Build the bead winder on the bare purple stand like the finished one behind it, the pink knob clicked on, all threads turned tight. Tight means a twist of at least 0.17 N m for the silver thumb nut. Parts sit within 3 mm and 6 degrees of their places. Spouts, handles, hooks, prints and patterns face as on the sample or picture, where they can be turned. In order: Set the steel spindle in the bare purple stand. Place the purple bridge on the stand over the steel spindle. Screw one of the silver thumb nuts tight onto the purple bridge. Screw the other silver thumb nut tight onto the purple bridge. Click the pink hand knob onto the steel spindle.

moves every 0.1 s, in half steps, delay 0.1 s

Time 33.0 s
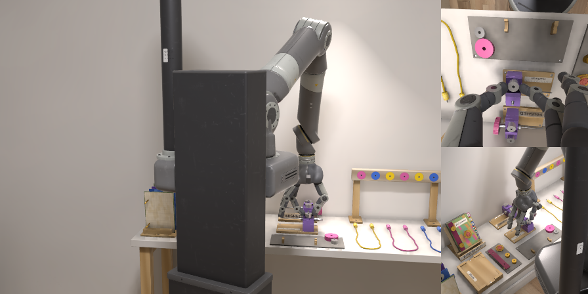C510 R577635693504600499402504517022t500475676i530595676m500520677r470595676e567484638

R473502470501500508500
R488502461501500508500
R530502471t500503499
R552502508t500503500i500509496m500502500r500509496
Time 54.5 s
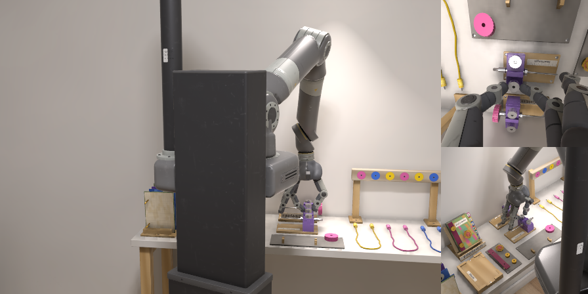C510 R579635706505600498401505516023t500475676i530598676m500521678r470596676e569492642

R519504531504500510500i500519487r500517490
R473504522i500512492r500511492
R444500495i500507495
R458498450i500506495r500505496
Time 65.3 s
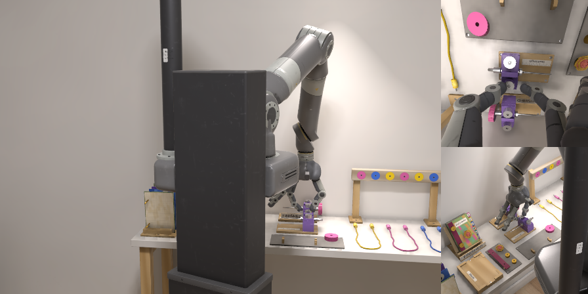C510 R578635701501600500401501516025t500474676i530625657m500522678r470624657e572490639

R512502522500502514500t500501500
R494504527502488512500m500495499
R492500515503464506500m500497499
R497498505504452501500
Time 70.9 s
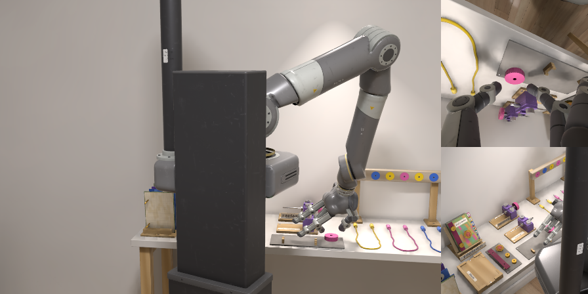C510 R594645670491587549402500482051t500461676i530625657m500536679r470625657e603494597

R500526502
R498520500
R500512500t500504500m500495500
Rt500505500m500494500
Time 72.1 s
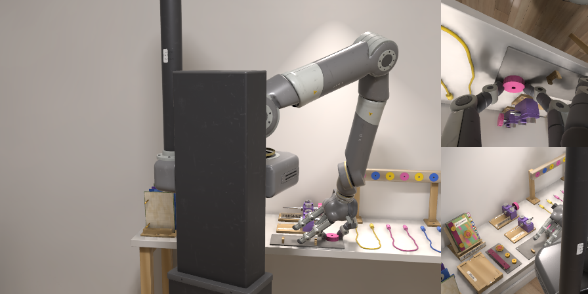C510 R594649671491587549402500482037t500467675i530620661m500527678r470620661e603497600

R500492498t500519494i500492506m500471489r500492506
R500486500501502504500t500514496i500492506m500478493r500492506
R499484504500508512500t500508498i500493505m500487496r500492505
R503482506499514518500r500492505
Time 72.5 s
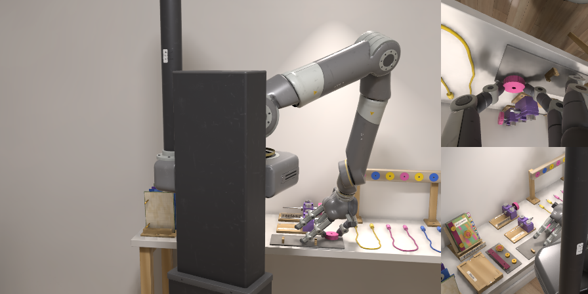C510 R594647671489586549401496485037t500468675i530609670m500528678r470610669e605498594

R507482505497516523500m500486496
R505482507498516525500t500509498m500485496r500494503
R508484513495522533500r500494503e526578409
R509488521493528544500t500510497m500483495r500494503e521590426
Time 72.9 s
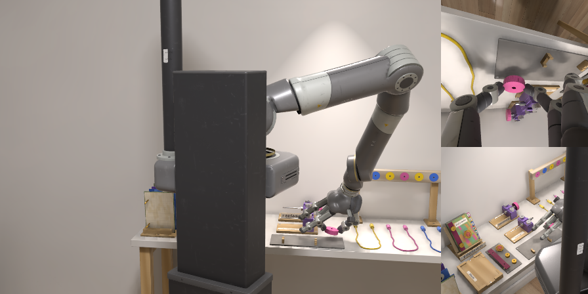C510 R595643672479585548403476500037t500467675i530606671m500528678r470602673e612512572

R510492525492530550500t500513497m500480494r500495503e515590453
R510496525488530551500t500515496m500477492r500495502e509578480
R508500527485530549500t500517495m500475491e506570501
R509504529483530549500t500518494m500472489
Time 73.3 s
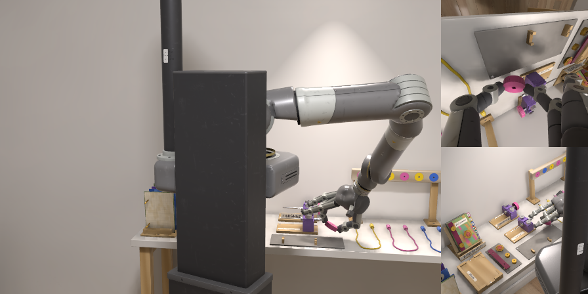C510 R597642678459577548422443525037t500468675i530606671m500528678r470596676e615529566

R511506529481528549500t500519494m500471489r500499500
R511508529479526550500
R511508531477526548500
R509508531473524549500
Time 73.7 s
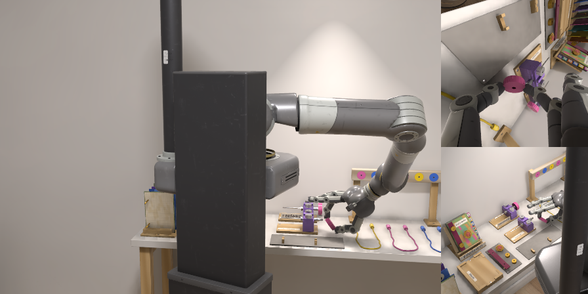C510 R599643685441566547456425550036t500468675i530606671m500528678r470595676e615541575

R507508529473522549500
R507508529471522547500
R504508528469520547500
R502506528469516545500
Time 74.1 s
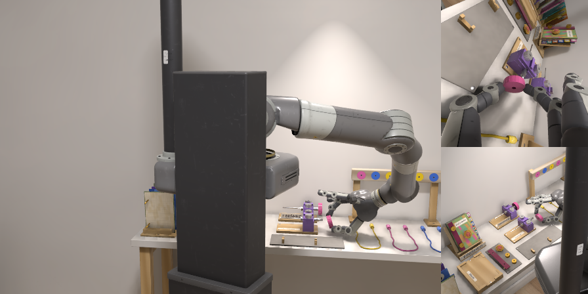C510 R600644692425549544498432573036t500468675i530606671m500528678r470595676e612552590

R497506521476512538500
R492504513482510527500
R493502505488506514500
R498500502497502505500
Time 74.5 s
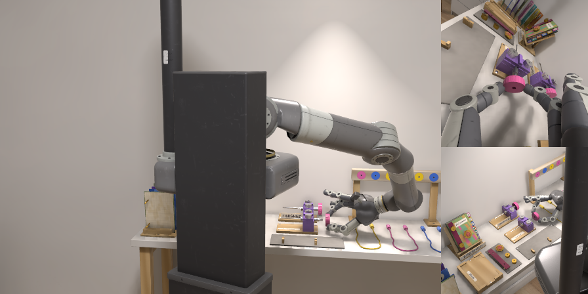C510 R599645695420541543514443581036t500468675i530606671m500528678r470595676e608559599

Rt500515496i500501499m500477492r500499501
Rt500509498m500486496r500498501
Rr500499500
R498500500500498498500t500513496m500479493r500501500
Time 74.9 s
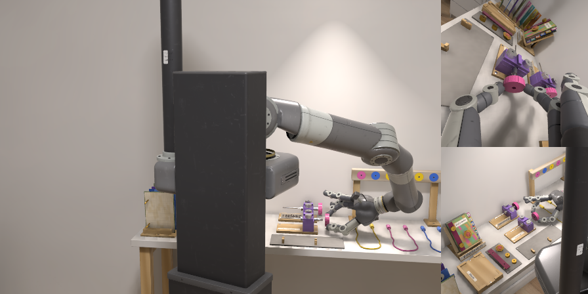C510 R599645695420541543514443581037t500467676i530603673m500528678r470593677e608559599

R494498503t500514496i500505497
R488498504500498498500r500501500
R484498502
R486500502
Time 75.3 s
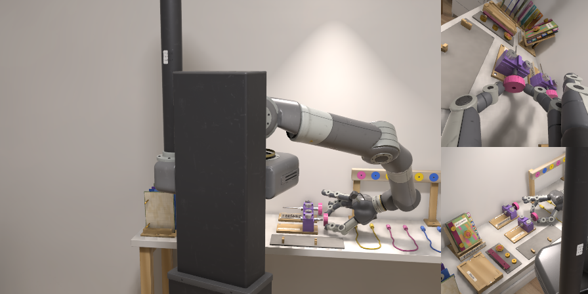C510 R597644695420542542512443581037t500468676i530607671m500528678r470595676e609558599

R490500502
hold
hold
hold
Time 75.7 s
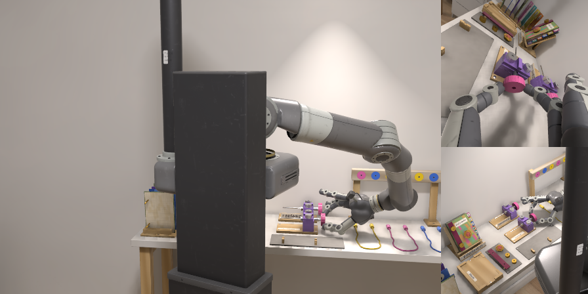C510 R596644696420542542512443581037t500468676i530608671m500528678r470595677e609558598

R498500500
R494500501
R488500502
R484500502
R482498503
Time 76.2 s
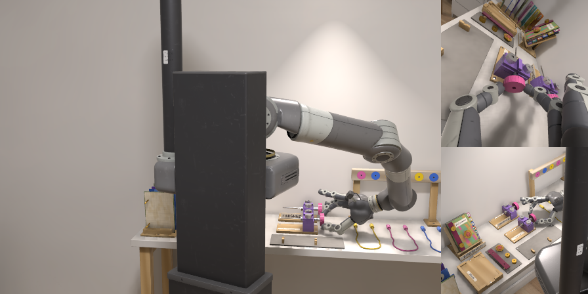C510 R594645696420542542512443581037t500468675i530608671m500528678r470595677e609557598

R478498503t500515495m500476492
R472500504t500518494m500472490
R466500505t500521493m500468487
R465498508t500524492m500463484
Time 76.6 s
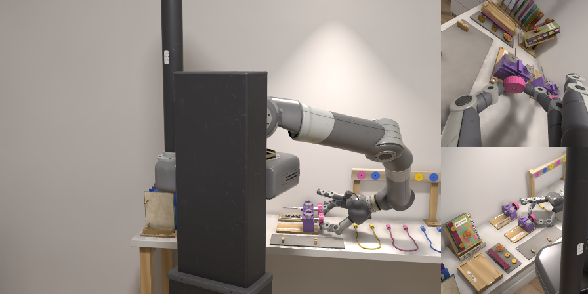C510 R593645696420543543513442581036t500468675i530608671m500528677r470595677e610556596

R463498508t500526491m500459482
Rt500529489m500456479
hold
hold
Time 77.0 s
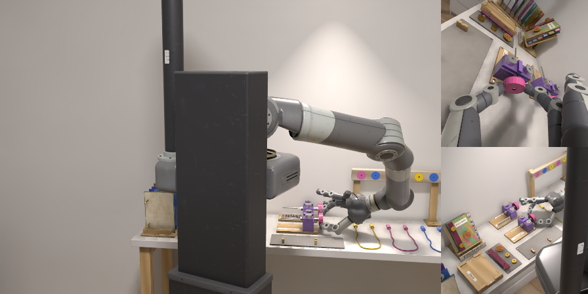C510 R593645696421543543512442581035t500469675i530608671m500527677r470595677e610555596

R469500507
R475500506
R483500505
R492500501
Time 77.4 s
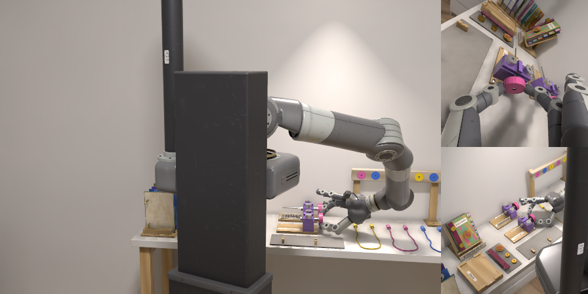C510 R593645696420543543512442581035t500469675i530608671m500527677r470595677e610556597

R500500500
R504500499
R506500499
R508500499t500524492i500499500m500462483r500498500
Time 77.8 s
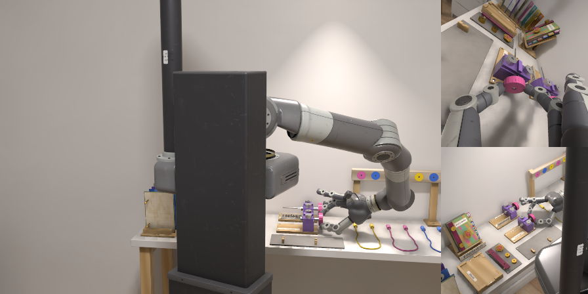C510 R593644696419542542512443581036t500469675i530608671m500528677r470595677e609557598

Rt500518495i500497502m500470489r500495502
Rt500514496i500498501m500476492
Rt500518495i500497502m500472490r500499500
Rt500521493i500500499m500467487r500502499
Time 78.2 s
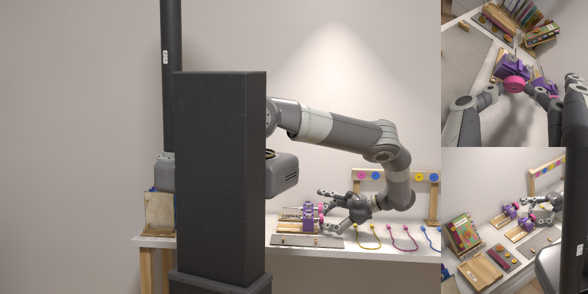C510 R594645696419542542512443581037t500468675i530605672m500528678r470590678e609557598

Rt500517495i500503498m500473490
R502498500t500506499i500504498m500491498r500500501
Rt500499500i500503498m500501500
R500500500t500498500m500502500r500498501
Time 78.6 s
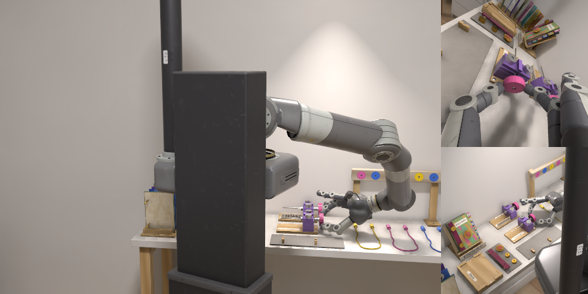C510 R594644696420542542512443581039t500467676i530604673m500529678r470592678e609557598

R498500500t500497500m500503500
Rt500496500i500500501m500504500
R498498500t500493500i500510493m500508500r500516492
R500498498t500495500i500514490m500506500r500524487
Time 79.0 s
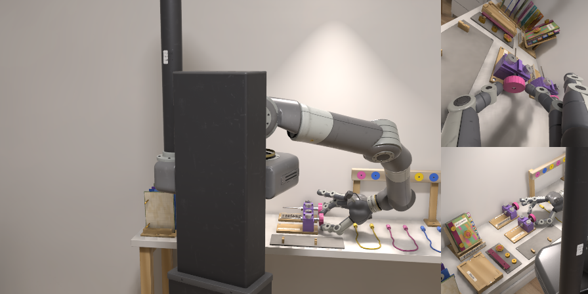C510 R594644696420542542512443581047t500463676i530604673m500533678r470593677e609557598

R506496497t500498500i500514490r500523486
R517490491i500510493r500516489
R528480485i500506495r500513490
R541458477i500506495e508482485
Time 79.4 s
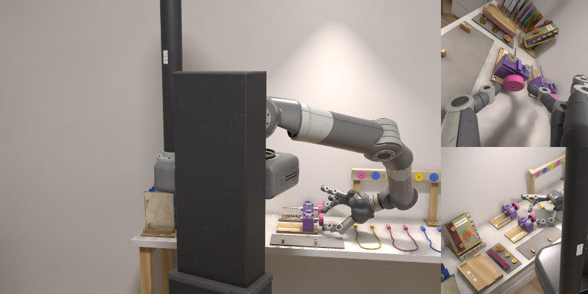C510 R597642694420542542512442581053t500461676i530618663m500537678r470618662e610555597

R548438472i500505496r500506495
R543434477i500505496
R532442483i500504496
R519460491
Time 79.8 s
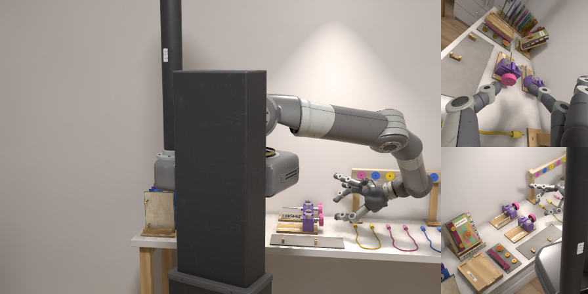C510 R606629689420542542512442581053t500461676i530622659m500537678r470624657e612547592

R509478494i500503497
R504492497i500505496
Ri500503497
Ri500503497
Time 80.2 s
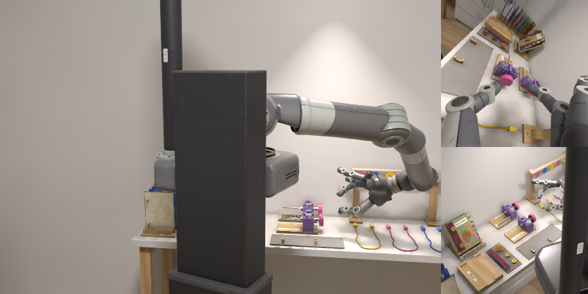C510 R608626688420542542512443581053t500461676i530624658m500537678r470624657e612545592

Ri500501499
hold
hold
hold
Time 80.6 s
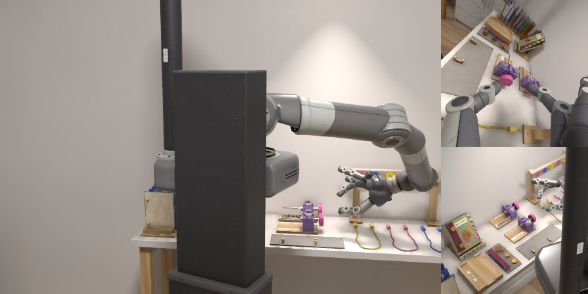C510 R608626688420542542512443581053t500461676i530625657m500537678r470624657e612546592

hold
hold
hold
hold
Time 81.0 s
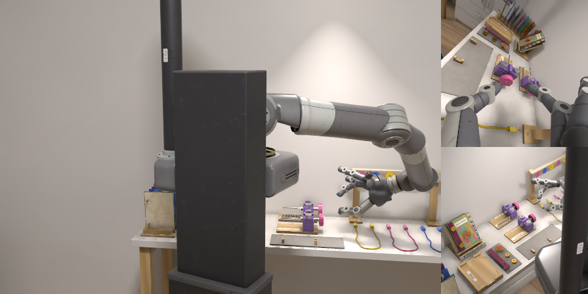C510 R608626688420542542512443581053t500461676i530625657m500537678r470624657e612546592

done
